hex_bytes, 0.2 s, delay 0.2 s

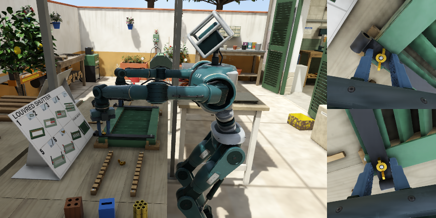R -270 502 1480, 0 100 0, -11 0 -99, 31. L -280 503 1040, 0 100 0, 89 0 45, 31. Base. Camera 569, 1 34 94, 100 -3 0

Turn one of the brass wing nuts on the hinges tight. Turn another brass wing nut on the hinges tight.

7FB80380A800800800FFF800800800800800800FFF800800800
